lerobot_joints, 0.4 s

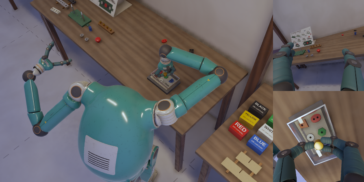R joints 116 65 -64 125 98 -92 133, 421 -102 70, 6 6 -100, 70 -71 0, 13, tips 0 -17 129, 12 13 130, -12 14 131. L joints -21 29 89 129 133 -58 28, 262 499 221, 96 -26 -7, -27 -89 -36, 126, tips 0 75 145, 12 -74 147, -12 -74 147. Torso joints 330. Base. Camera -547 -493 1445, 48 30 -82, 41 -91 -10
{"right_j1.pos": 115.7, "right_j2.pos": 64.8, "right_j3.pos": -64.4, "right_j4.pos": 125.3, "right_j5.pos": 98.3, "right_j6.pos": -91.6, "right_j7.pos": 133.0, "right_grip.pos": 11, "right_thumb_x.pos": 0.0, "right_thumb_y.pos": -17.2, "right_thumb_z.pos": 129.0, "right_index_x.pos": 11.5, "right_index_y.pos": 12.8, "right_index_z.pos": 130.4, "right_middle_x.pos": -11.5, "right_middle_y.pos": 13.5, "right_middle_z.pos": 130.7, "left_j1.pos": -21.1, "left_j2.pos": 29.0, "left_j3.pos": 89.1, "left_j4.pos": 129.2, "left_j5.pos": 132.7, "left_j6.pos": -58.2, "left_j7.pos": 27.9, "left_grip.pos": 100, "left_thumb_x.pos": 0.0, "left_thumb_y.pos": 75.2, "left_thumb_z.pos": 145.4, "left_index_x.pos": 11.5, "left_index_y.pos": -74.1, "left_index_z.pos": 146.5, "left_middle_x.pos": -11.5, "left_middle_y.pos": -74.1, "left_middle_z.pos": 146.5, "t1.pos": 329.7, "forward.pos": 0.0, "left.pos": 0.0, "turn_left.pos": 0.0}

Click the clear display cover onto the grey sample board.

{"right_j1.pos": 115.0, "right_j2.pos": 62.1, "right_j3.pos": -65.6, "right_j4.pos": 124.6, "right_j5.pos": 96.2, "right_j6.pos": -90.9, "right_j7.pos": 133.9, "right_grip.pos": 0, "right_thumb_x.pos": 0.0, "right_thumb_y.pos": -8.8, "right_thumb_z.pos": 124.6, "right_index_x.pos": 11.5, "right_index_y.pos": 5.8, "right_index_z.pos": 126.9, "right_middle_x.pos": -11.5, "right_middle_y.pos": 5.5, "right_middle_z.pos": 126.8, "left_j1.pos": -21.1, "left_j2.pos": 28.9, "left_j3.pos": 89.1, "left_j4.pos": 129.1, "left_j5.pos": 132.7, "left_j6.pos": -58.2, "left_j7.pos": 27.8, "left_grip.pos": 100, "left_thumb_x.pos": 0.0, "left_thumb_y.pos": 75.2, "left_thumb_z.pos": 145.4, "left_index_x.pos": 11.5, "left_index_y.pos": -74.1, "left_index_z.pos": 146.5, "left_middle_x.pos": -11.5, "left_middle_y.pos": -74.1, "left_middle_z.pos": 146.5, "t1.pos": 329.7, "forward.pos": -0.1, "left.pos": -0.1, "turn_left.pos": 0.0}
